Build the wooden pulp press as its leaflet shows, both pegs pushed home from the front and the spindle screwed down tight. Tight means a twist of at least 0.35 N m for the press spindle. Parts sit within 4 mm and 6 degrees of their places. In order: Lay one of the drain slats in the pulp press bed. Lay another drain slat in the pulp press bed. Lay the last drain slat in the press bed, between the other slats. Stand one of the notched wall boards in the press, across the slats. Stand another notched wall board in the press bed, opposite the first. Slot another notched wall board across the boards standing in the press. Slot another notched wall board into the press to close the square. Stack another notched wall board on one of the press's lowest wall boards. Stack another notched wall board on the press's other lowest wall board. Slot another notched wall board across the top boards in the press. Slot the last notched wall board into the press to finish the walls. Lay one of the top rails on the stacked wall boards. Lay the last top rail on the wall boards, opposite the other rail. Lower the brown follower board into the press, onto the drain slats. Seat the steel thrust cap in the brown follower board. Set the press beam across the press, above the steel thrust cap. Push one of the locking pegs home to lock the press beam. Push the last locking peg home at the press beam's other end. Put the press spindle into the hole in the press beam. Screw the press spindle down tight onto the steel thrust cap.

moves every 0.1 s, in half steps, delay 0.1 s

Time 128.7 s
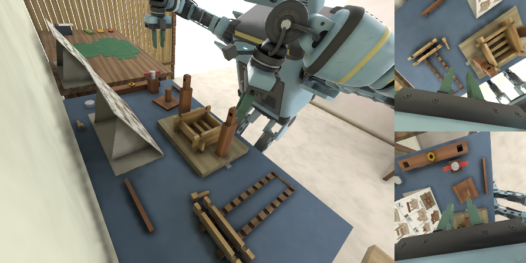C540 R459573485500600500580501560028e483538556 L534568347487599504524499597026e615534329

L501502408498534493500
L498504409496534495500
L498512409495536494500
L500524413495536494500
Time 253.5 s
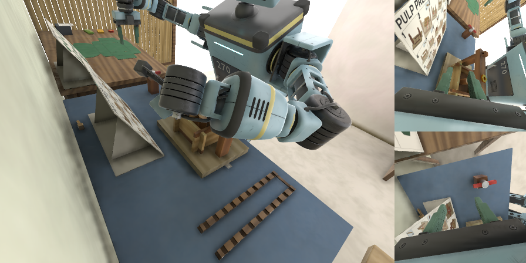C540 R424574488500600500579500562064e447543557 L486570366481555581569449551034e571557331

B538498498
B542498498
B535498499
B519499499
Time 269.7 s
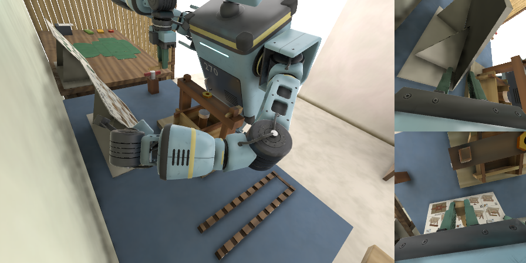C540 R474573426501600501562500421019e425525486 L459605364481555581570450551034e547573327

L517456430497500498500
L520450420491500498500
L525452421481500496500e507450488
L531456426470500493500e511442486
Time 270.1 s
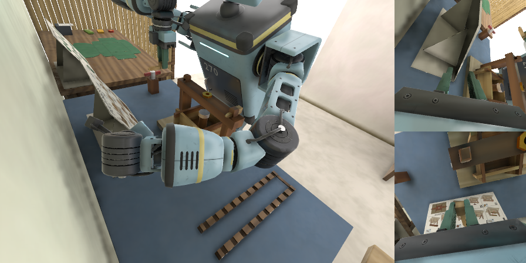C540 R474573426501600501562500421019e425525486 L462595348481559578569451554034e548565325

L542462434464502491500e524444485
L551466439464502491500e536448485
R502500501 L561472446464500491500
L572474451464500491500
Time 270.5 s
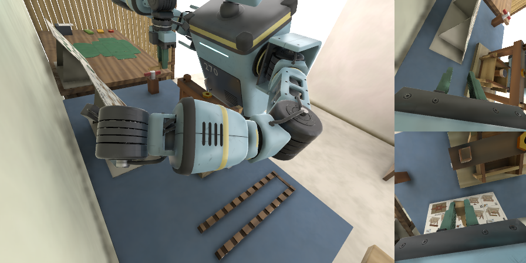C540 R474573426501600501562500421019e425525486 L472587334486579560566462565034e556554321

L577474455464500491500
L575474457464500491500
L574474455464500491500
L574474455464500491500
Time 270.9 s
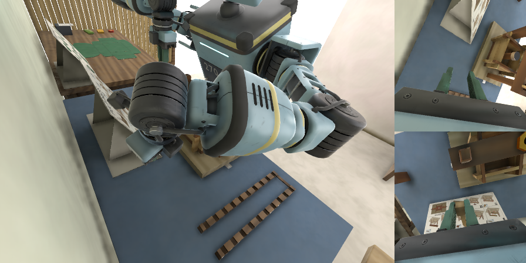C540 R474573426501600501562500421019e425525486 L491581322492594533564479574034e570548318

L575474457464502491500e561472499
L575474457466502492500
L567474461469500492500
L554478468473500492500
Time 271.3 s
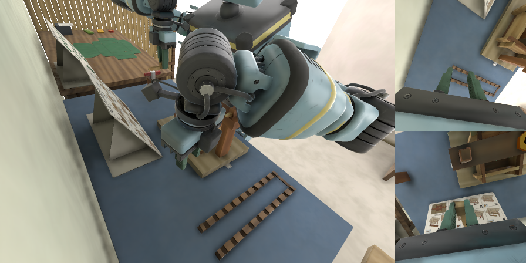C540 R474573426501600500562500421019e425525486 L506576314497599510564494577034e582543319

L533488480484500495500
hold
hold
hold
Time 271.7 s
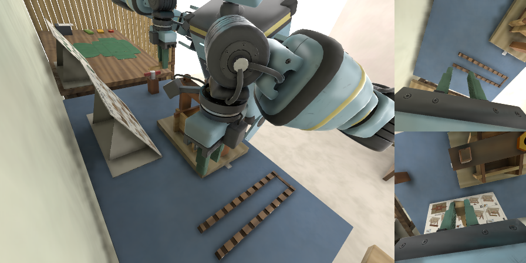C540 R474573426501600501562500421019e425525486 L512573310500600500563500577034e585543319

hold
B494501500
B482503500
B467506500
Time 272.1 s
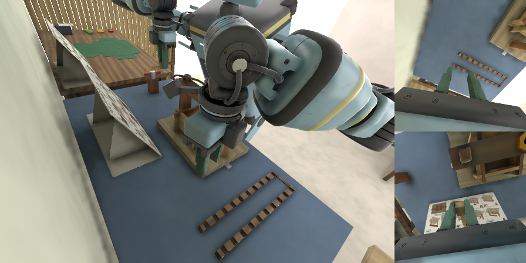C540 R475574427501600501562500421019e428525488 L512574311500600500563500577034e588543320

B455509499
L509496504 B447510499
B444510499
B445510500
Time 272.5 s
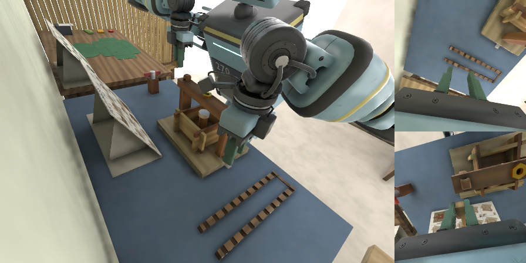C540 R494573436501600501561500421019e449525498 L532574320500600500563500577034e608543330

B452509500
B462507499
B475505499
B489502500
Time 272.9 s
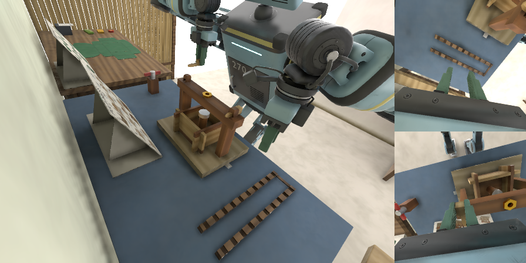C540 R513573446500600500561500421019e465525506 L550573330499600500564500577034e624543338

hold
hold
hold
hold
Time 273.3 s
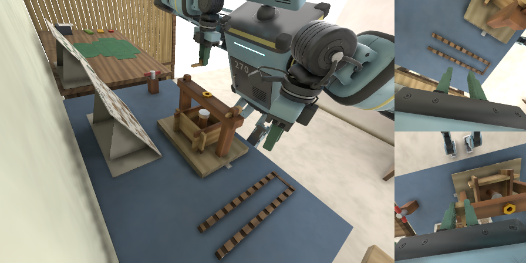C540 R513574446501600501561500421019e465525506 L550574330500600500564500577034e624543338

hold
hold
hold
hold
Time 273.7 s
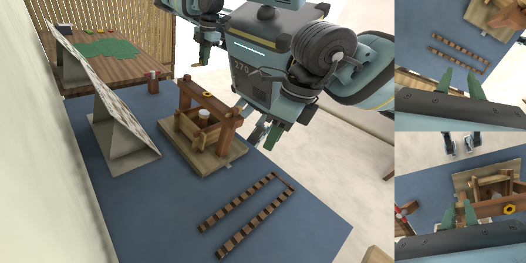C540 R513573446501600501561500421019e465525506 L551574330500600500564500577034e624543338

R500500500
R500502500
R500526500
R499550502
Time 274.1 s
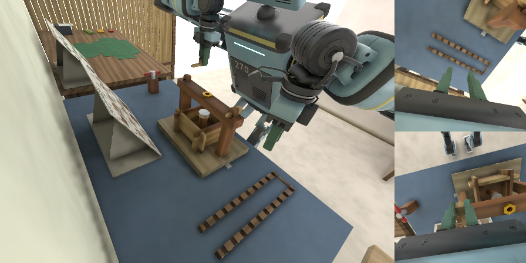C540 R513576446501600501561500421019e465527506 L551573330500600500564500577034e624543338

R499554502
R500546500
R500526500
R500508500
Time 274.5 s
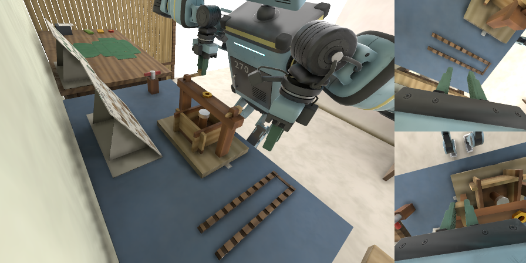C540 R513585446501600500561500421019e463532505 L551573330500600500564500577034e624543338

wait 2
R502502501
R503506500
R506510499
R504510498500502500500
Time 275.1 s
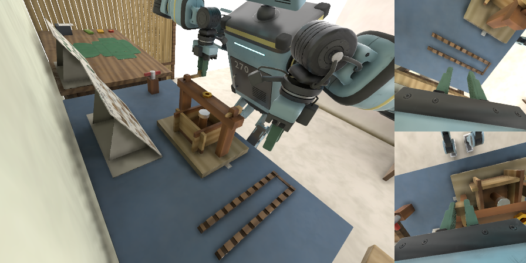C540 R514586446501600501561500421019e463532505 L551573330500600500564500577034e624543338

R498508496
R494504495
R492502494
R489504492
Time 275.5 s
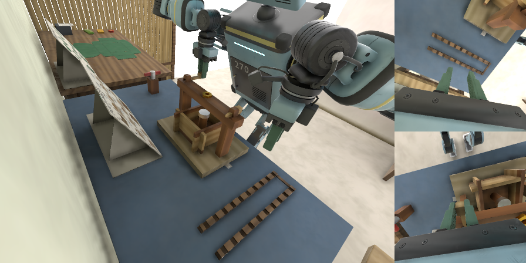C540 R514587446501600500561500421019e463533505 L551573330500600500564500577034e624543338

R489504492
R488504493
R488504493
R489504494
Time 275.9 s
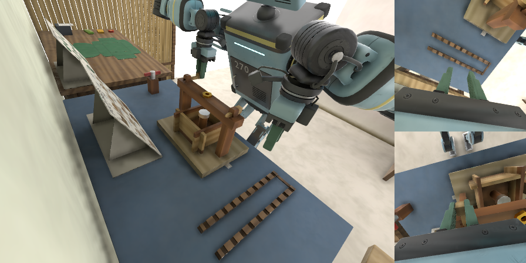C540 R511587444501600500561500421019e463534505 L551574330500600500564500577034e624543338

R490504493501500498500
R489504492
R489504494
R489504494
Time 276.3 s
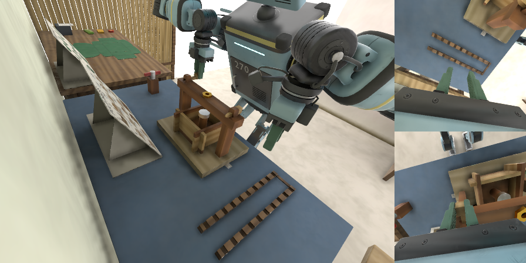C540 R510587442501600500561500421019e463534505 L551574330500600500564500577034e624543338

R489504492
R489504492
R489504494
R489504494
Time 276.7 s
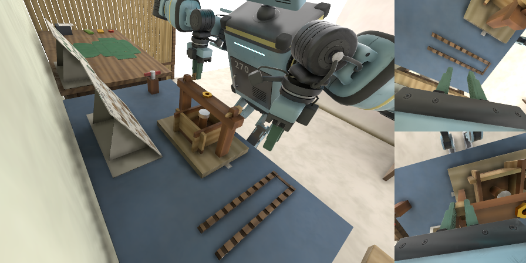C540 R507587441501600500561500421019e463534504 L551573330500600500564500577034e624543338

R490504493
R490504493
R490504493
R488504493
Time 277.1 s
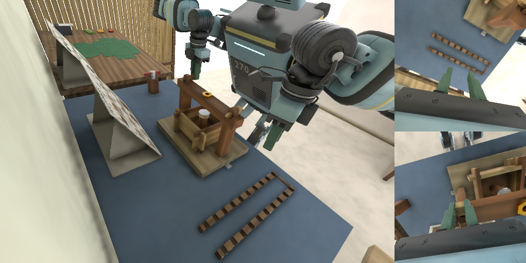C540 R506587440501600500561500421019e463535504 L551573330500600500564500577034e624543338

R488506493
R489506492
R490506493
R490506493
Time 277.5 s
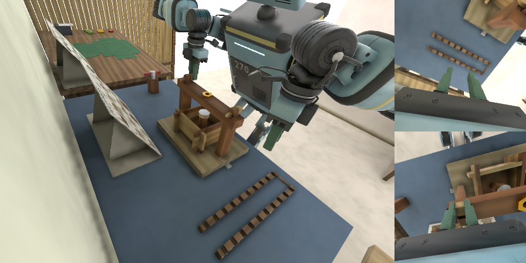C540 R504587438501600500561500421019e463535504 L551573330500600500564500577034e624543338

R498502499500500500500
hold
hold
hold
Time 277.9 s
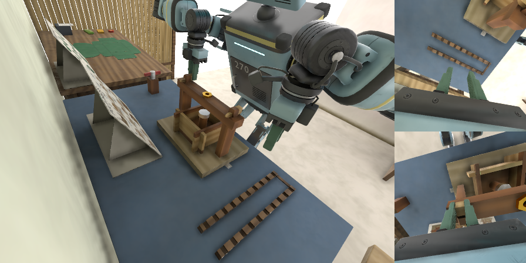C540 R504587438501600500561500421019e463535504 L551574330500600500564500577034e624543338

hold
hold
R500504500501500498515
hold
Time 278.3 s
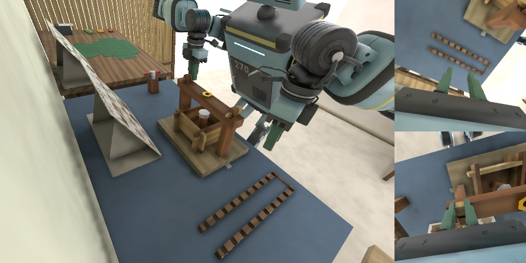C540 R504588438501600500561500421027e463535504 L551573330500600500564500577034e624543338

hold
R500500500
hold
hold
R499468502500498500516
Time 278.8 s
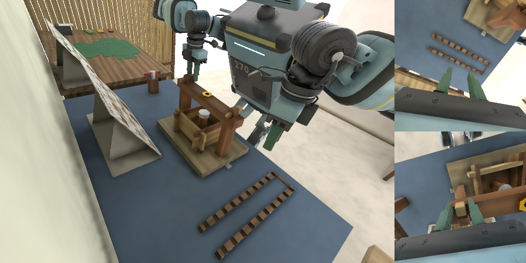C540 R504588438501600501561500421034e463536504 L551573330500600500564500577034e624543338

R496440505500494500500
R493442510500482500500
R489460512500470500500
R484472518500464500500
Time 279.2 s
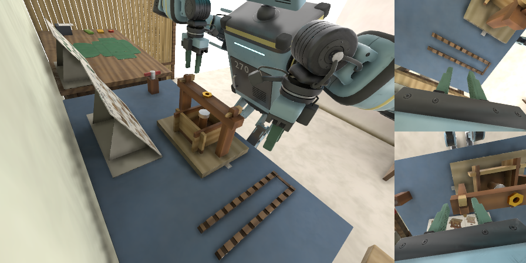C540 R502577440501600500571499430050e463531506 L551573330500600500564500577034e624543338

R479478524500462500500
R477484528500462500500
R474492528502464501500
R474498528502464501500
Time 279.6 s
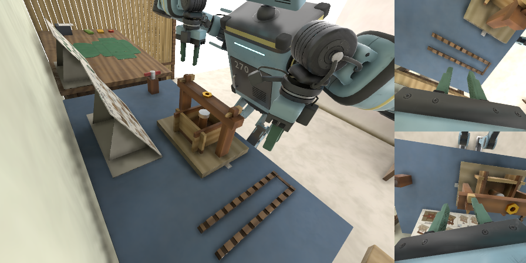C540 R497573445501600501588500453050e462533513 L551573330500600500564500577034e624543338

R474500528500464500500
R473500530500464500500
R473500530500464500500e497508538
R474502528500464500500
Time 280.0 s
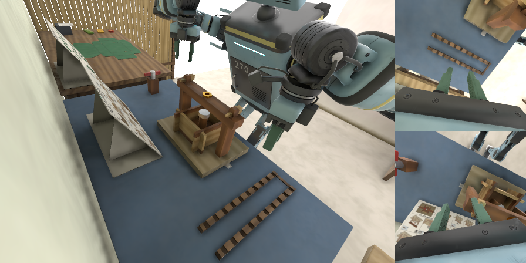C540 R491573452501600501598500479050e461535521 L551574330500600500564500577034e625543338

R476500529500464500500
R474500531500464500500
R473500530499464502500
R474502528499464502500e505494544
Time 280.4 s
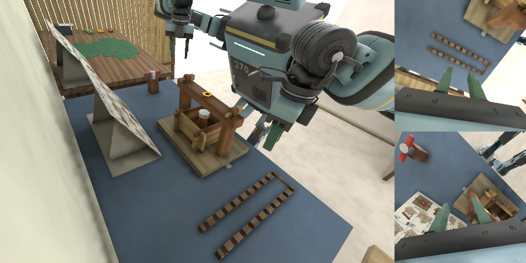C540 R485573458500600500600500507050e460538529 L551574330500600500564500577034e625543338

R474502528500464500500e507488540
R474502528500464500500e505502536
R473508530502462501500
R474510528502462501500
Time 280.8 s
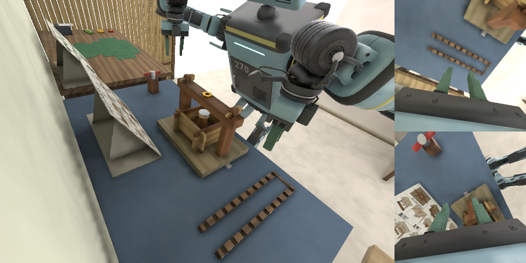C540 R478574465500600500592500539050e462539537 L551574330500600500564500577034e624543338

R475508526500464500500
R476510529500464500500
R476512529500464500500
R475516526500464500500
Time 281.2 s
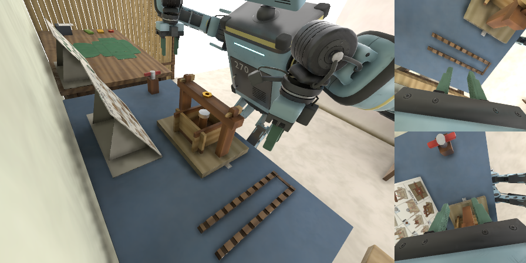C540 R474576471500600500580500560050e463542545 L551573330500600500564500577034e624543338

R475516526500464500500
R478516526500464500500
R478518526500464500500
R476518525500464500500e510508530
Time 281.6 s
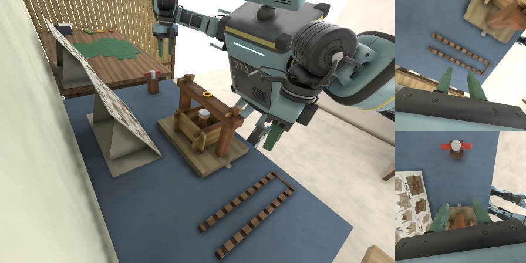C540 R469580477500600499560500580050e465546551 L551574330500600500564500577034e624543338

R476516525500464500500e511506528
R478516526500464500500e511510528
R477518528500464500500e512508527
R475520526500464500500
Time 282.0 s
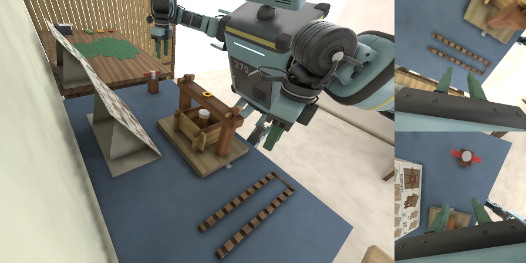C540 R463584483501600499536500593050e467548558 L551574330500600500564500577034e625542338

R476518525500464500500
R478518526500464500500
R478516526500462500500
R478518526500462500500
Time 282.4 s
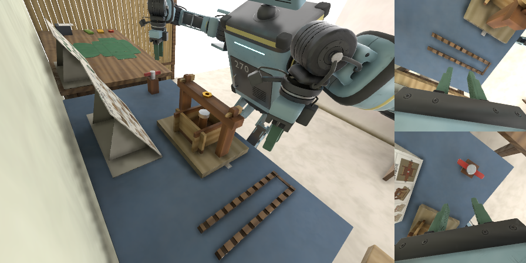C540 R458588488501600499508501600050e470550563 L551574330500600500564500577034e625542338

R475518526500464500500
R475518526502464501500
R478518526502464501500
R479520524500464500500
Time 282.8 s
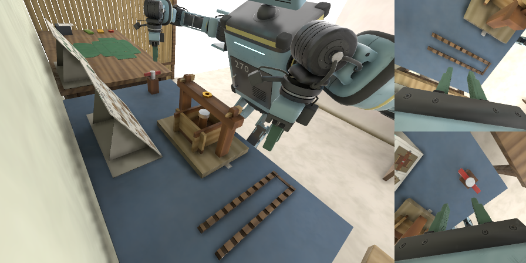C540 R453592494501600500480500598050e472551567 L551574330500600500564500577034e625542338

R479522524500464500500
R482524521500464500500
R483530520500464500500
R485534516500464500500
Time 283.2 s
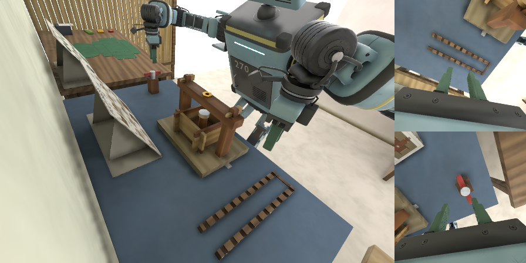C540 R449598499501600500453501588050e475553571 L551574330500600500564500577034e625542338

R488540513500468500500
R491548508500482500500
R495550506500494500500
R498532503
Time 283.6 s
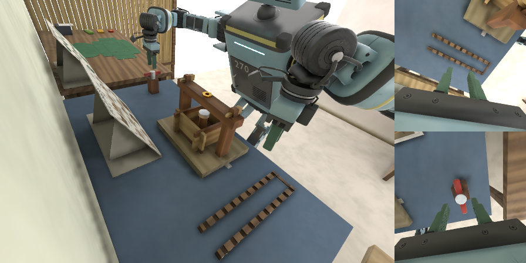C540 R447608501502600500440501580050e476555572 L551574330500600500564500577034e625542338

hold
hold
hold
R500522500
R500542500
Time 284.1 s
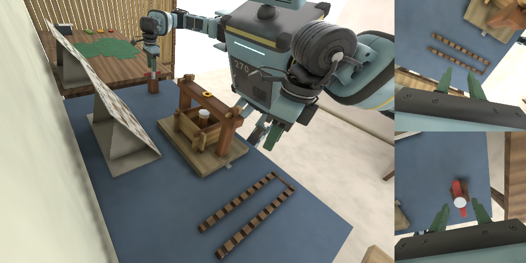C540 R447609501501600500440501580050e476556572 L551573330500600500564500577034e625542338

R500546500500498500500
R500538500
R500522500
hold
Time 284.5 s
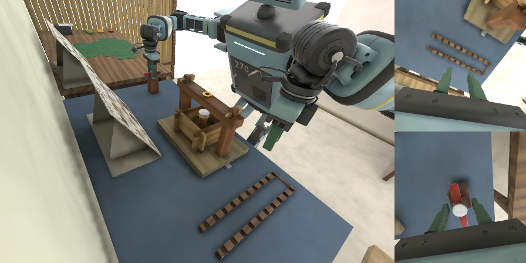C540 R447619501502600500439501580050e476557572 L551574330500600500564500577034e625542338

hold
R500498500500500500460
R500500500500500500460
R500500500500500500460
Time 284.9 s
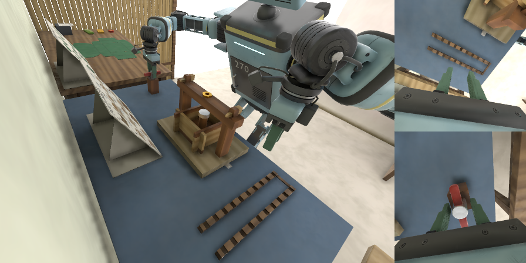C540 R447619501502600500439501580030e476557572 L551574330500600500564500577034e625542338

R500500500500500500470
hold
hold
R500464500
R501428498
